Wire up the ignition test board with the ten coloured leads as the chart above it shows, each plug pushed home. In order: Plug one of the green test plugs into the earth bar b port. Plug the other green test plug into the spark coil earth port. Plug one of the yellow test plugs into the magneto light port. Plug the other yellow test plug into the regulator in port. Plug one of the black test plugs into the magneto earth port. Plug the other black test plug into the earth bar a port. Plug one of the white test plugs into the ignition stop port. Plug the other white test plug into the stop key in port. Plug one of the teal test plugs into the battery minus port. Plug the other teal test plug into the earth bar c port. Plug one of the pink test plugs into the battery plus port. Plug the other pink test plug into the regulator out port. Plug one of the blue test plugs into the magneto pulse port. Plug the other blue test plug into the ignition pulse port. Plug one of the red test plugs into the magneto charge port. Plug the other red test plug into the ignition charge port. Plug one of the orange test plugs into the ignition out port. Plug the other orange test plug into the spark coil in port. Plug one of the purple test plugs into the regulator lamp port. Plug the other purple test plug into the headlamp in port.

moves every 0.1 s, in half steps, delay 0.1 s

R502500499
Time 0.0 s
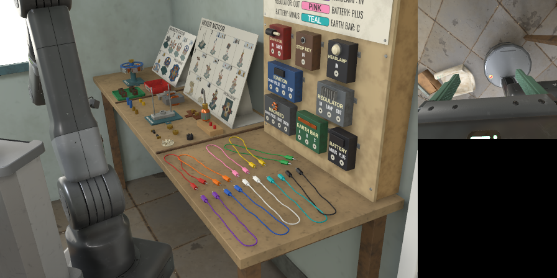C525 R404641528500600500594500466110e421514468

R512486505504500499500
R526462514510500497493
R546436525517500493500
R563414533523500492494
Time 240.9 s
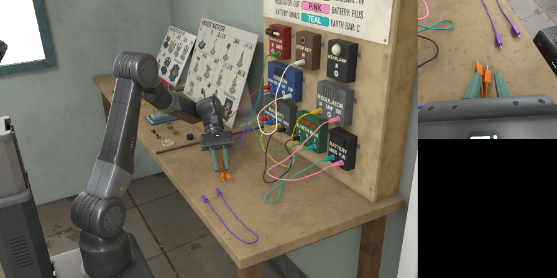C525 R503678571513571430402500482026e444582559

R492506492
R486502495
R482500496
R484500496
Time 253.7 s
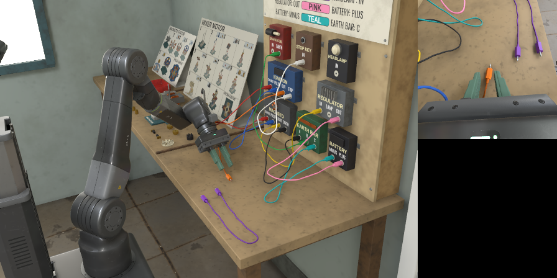C525 R507674571539569439415500447027e438577553

hold
hold
R504516491502498501500
R508532483505496503500
R508532483
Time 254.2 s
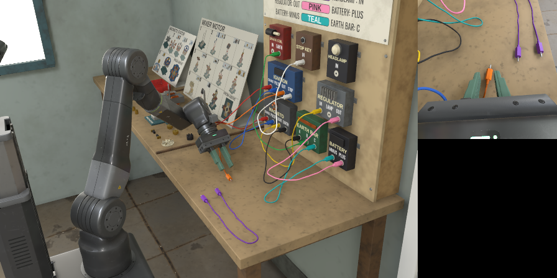C525 R508676570539569440416500446027e438577553

R503524489502498501500
R501514496
hold
hold
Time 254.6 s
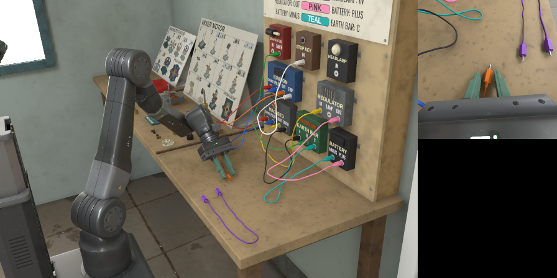C525 R509681568539571442417500445027e440578554

R499498498500500500474
hold
hold
hold
hold
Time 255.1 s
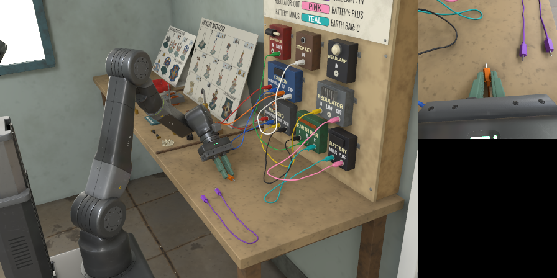C525 R509681568539571441417500445014e440578554

hold
hold
hold
R496484499510500508500
R492466500521500515500
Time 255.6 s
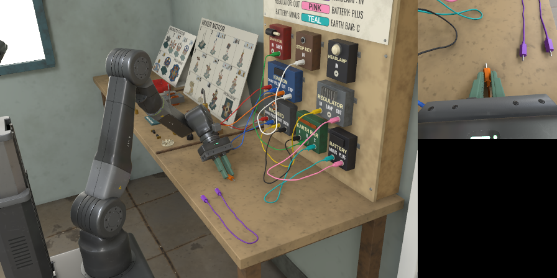C525 R509681568538572442417500445013e440578554

R484440500532500520500
R478420504537496523500
R486402518525482518500
R501392537509468510500
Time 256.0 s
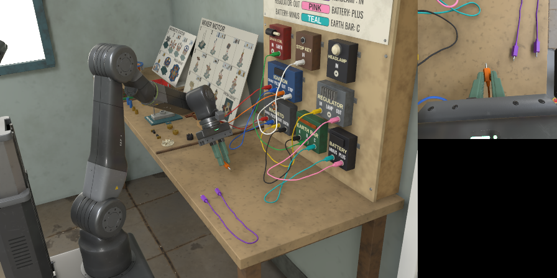C525 R506667569528588462419501442013e433570539

R516392552498458501500
R526396557494452493500
R529398561493450489500
R530400565493450487500
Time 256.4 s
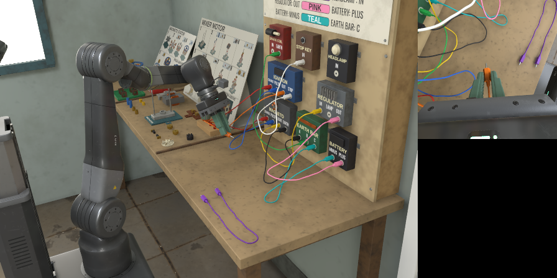C525 R510643581539588472442500419013e427568532

R530400567494450485500
R530400565494450485500
R528400565496450485500
R528400567498450484500
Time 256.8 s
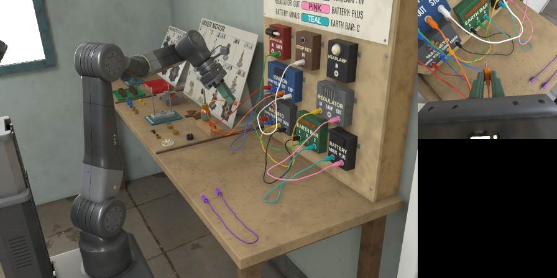C525 R516621596556582486476500403013e426568533

R531402568500450485500
R537406571502450485500
R551416574503450487500
R563430572503454489500
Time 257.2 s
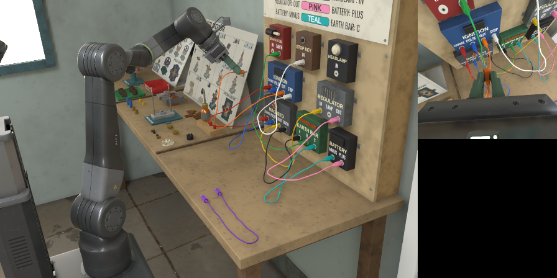C525 R524600611565575510514500401013e427569535

R571454564502464491500
R569476550502472493500
R555492535501482496500
R539498521501490498500
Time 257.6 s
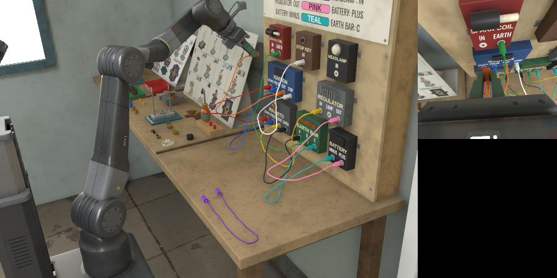C525 R539592625564571527539500408013e437573545

R519498509
hold
hold
hold
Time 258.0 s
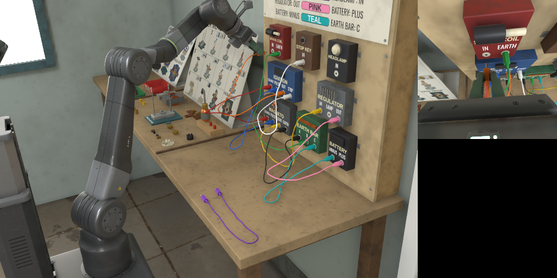C525 R543592627564571529542500409013e441576549

hold
hold
R501498498
R506498498
R509500502500502500500
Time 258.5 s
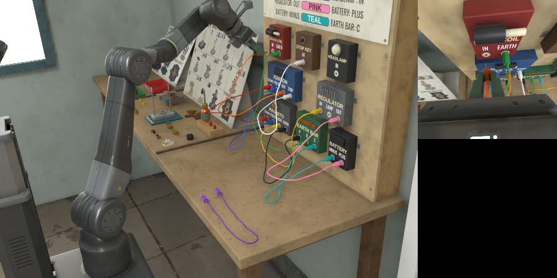C525 R543592627564571529542500409013e441576549

R509500502
R507498502500502500500
R508496500
R509498502500502500500
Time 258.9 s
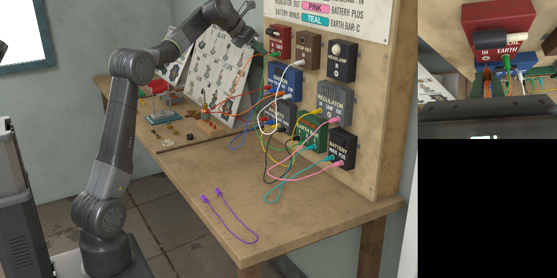C525 R545592628564571528540500408013e443577551

R509498504
R509498504
R508498500
R508498500
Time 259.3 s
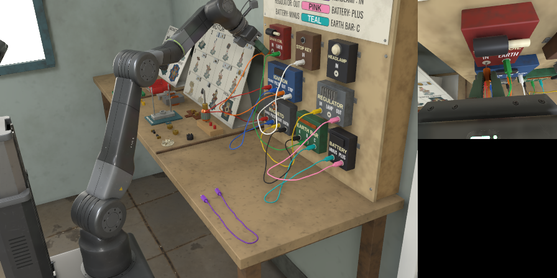C525 R548592629565571528540500408013e445579554

R511498503
R512500505
R512500505
R512500505
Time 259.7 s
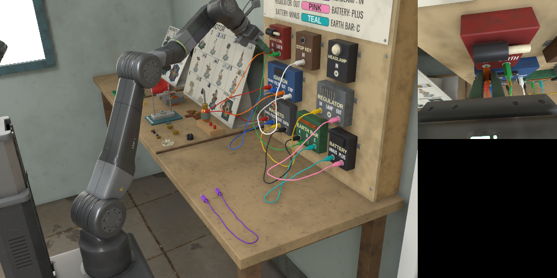C525 R549592630564571527539500408013e447581556

R516502506501500498500
R519502508503500495500
R521502509
R521502509
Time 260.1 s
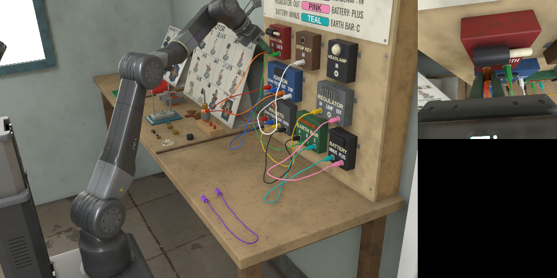C525 R551592630565571527539500408014e449582557

R523502508
R526502512
R528502511
R507504502500500500500
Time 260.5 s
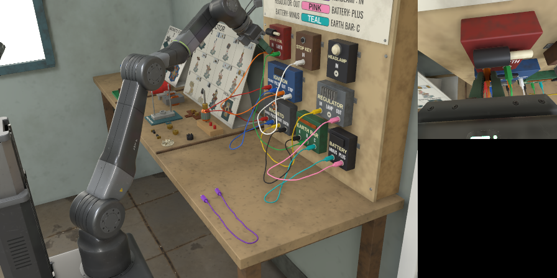C525 R551592631564572527539499408013e450584559

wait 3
R509504502
hold
hold
R509502502501500498500
R511502503503500495500
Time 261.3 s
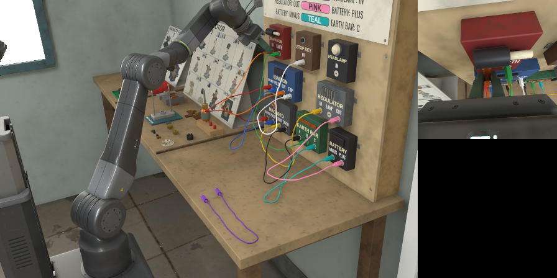C525 R551592631563573527539499408013e450583558

R516500504
R518500506
R518500506503500495500
hold
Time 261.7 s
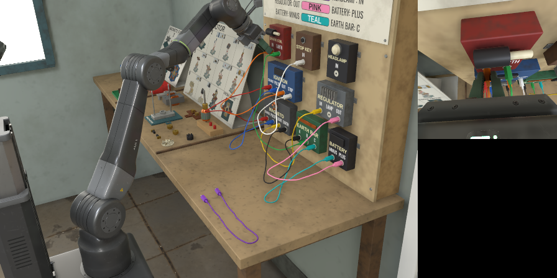C525 R551592631564572527539499408013e450584559

R514500505
R506500500
R501500498
R499500498503500497513
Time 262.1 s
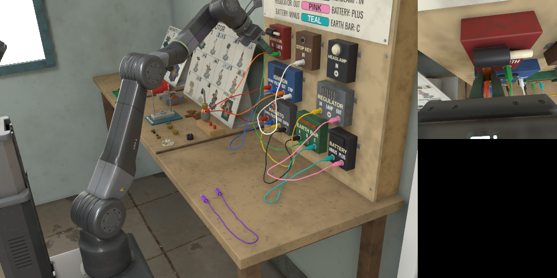C525 R551592630564571527540500408013e449583558

R499500496
hold
hold
hold
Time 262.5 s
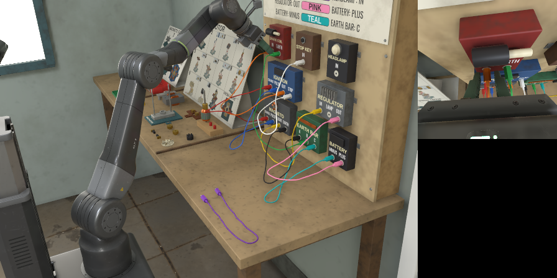C525 R551592630565571528540500408026e448581556

R488496493
R474494486500498500500
R455490477
R434488468500496500500
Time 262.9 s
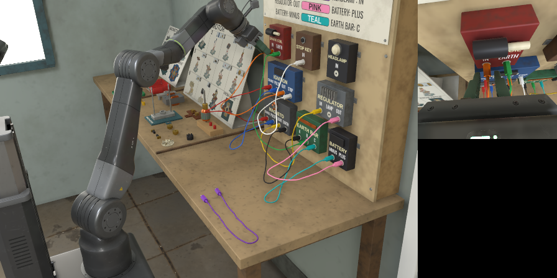C525 R547592629565571529540500408026e446579554

R419498451500492500500
R412514434500486500500
R423536421500476500500
R440558413500466500500
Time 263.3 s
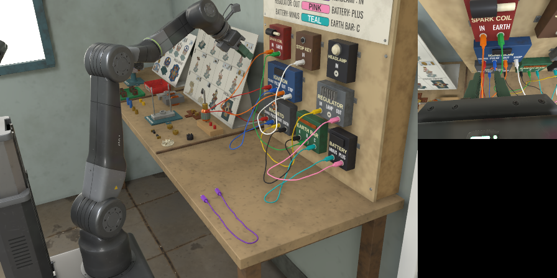C525 R530593618563570534548500412026e431570537

R453572409499462502500
R459574409499460502500
R463576408499458502500
R463578408498456501500
